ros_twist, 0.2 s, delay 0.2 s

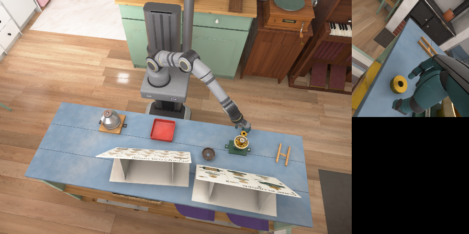R 324 536 48, -1 -1 -100, 25 97 -1, 31, tips 13 9 104, 13 69 105, 5 36 62. Base. Camera 964 264 1203, -50 -9 -86, -16 99 -1

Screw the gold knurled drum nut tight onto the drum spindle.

twist: {linear: {x: 0.006, y: 0.007, z: -0.057}, angular: {x: 0.00, y: 0.00, z: 0.00}}
gripper: {position: 0.031}
thumb: {thumb_x: 0.000, thumb_y: 0.000, thumb_z: 0.000}
index: {index_x: 0.000, index_y: 0.000, index_z: 0.000}
middle: {middle_x: 0.000, middle_y: 0.000, middle_z: 0.000}
cmd_vel: {linear: {x: 0.000, y: 0.000}, angular: {z: 0.00}}
